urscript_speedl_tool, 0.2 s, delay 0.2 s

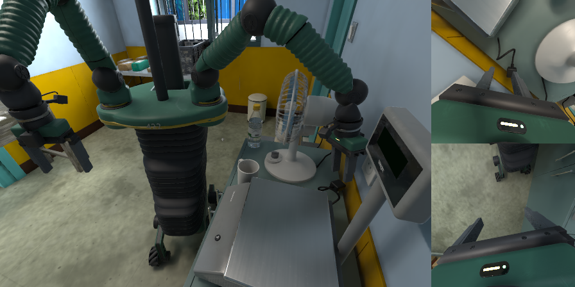R -440 352 417, 0 100 0, 100 0 -3, 110. L 382 459 463, 15 98 -11, -13 13 98, 46. Base. Camera 583, -3 57 82, 100 5 0

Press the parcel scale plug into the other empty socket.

speedl(in_tool([0.000, 0.000, 0.000, 0.00, 0.00, 0.00]), a=5) # right
rq_move(0) # right
speedl(in_tool([-0.024, 0.028, 0.057, -0.21, -0.09, -0.18]), a=5) # left
rq_move(148) # left
set_base([0.000, 0.000, 0.00])
